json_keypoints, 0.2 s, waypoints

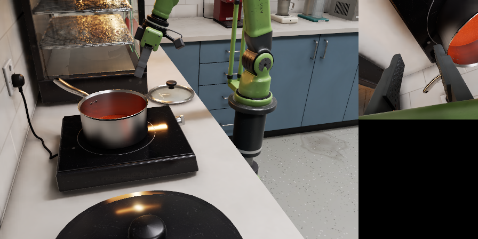R 404 46 186, 39 0 -92, 19 98 8, 46. Camera 517 952 520, -22 -85 -47, -97 25 1
{"arm": {"points": [357.3, 45.7, 296.5, 397.3, 13.9, 183.1, 409.9, 78.5, 188.6]}}

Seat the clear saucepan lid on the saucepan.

{"arm": {"points": [311.7, 16.1, 296.6, 346.5, -22.3, 183.0, 365.5, 44.0, 187.4]}}
